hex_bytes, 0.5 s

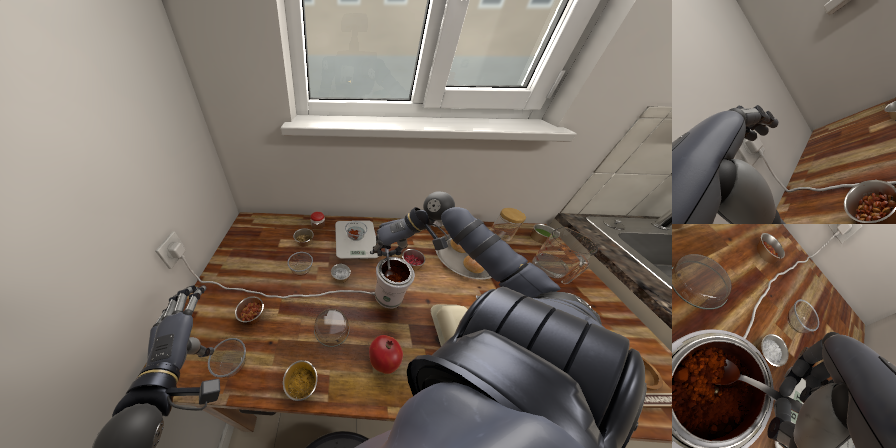R 158 537 467, 1 99 11, -100 1 0, 0, tips 18 36 106, 19 54 108, 7 44 65, -10 42 58, -21 41 53. L -303 509 247, -2 76 65, 24 64 -73, 96, tips 15 23 117, 21 -117 117, 4 -117 118, -13 -118 115, -27 -112 97. Base. Head -37 41. Camera 682, 0 66 75, 100 0 0

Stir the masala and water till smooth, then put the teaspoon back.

77E80181D7E3BEE7F6FFF800800800800800800800800800800800800800800800800800800800800800000800800800800800800800800800800800800800800800800800800800800
